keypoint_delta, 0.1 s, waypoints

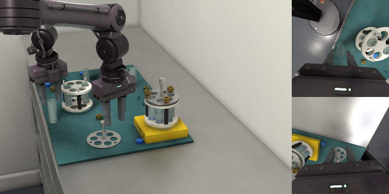R -86 616 1117, -1 100 0, -78 -1 -63, 35. L -301 657 1316, 0 100 0, 79 0 62, 38. Base. Camera 748, 0 44 90, 100 0 0

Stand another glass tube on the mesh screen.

R499500501502500499501500499 L501500501481500484517500513 B500500500
